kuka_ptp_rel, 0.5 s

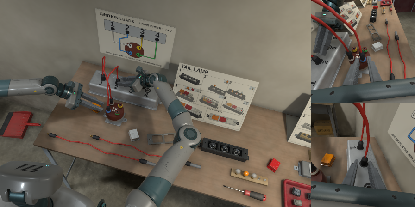R joints 84 25 -84 66 -59 47 -49, 807 10 120, 22 78 -58, 96 -26 1, 31. L joints 90 50 -93 115 -77 34 -19, 604 56 140, 21 -79 -58, -97 -25 -1, 24. Torso joints 618. Base. Camera -49 -296 1221, 57 7 -82, 25 -96 9

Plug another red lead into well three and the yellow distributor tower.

R: PTP_REL {A1 10.75, A2 2.90, A3 -9.07, A4 9.46, A5 -6.94, A6 9.97, A7 11.64}
R: GRIP(41.0)
L: PTP_REL {A1 9.33, A2 1.23, A3 -5.35, A4 5.33, A5 -4.06, A6 14.77, A7 6.40}
L: GRIP(37.4)
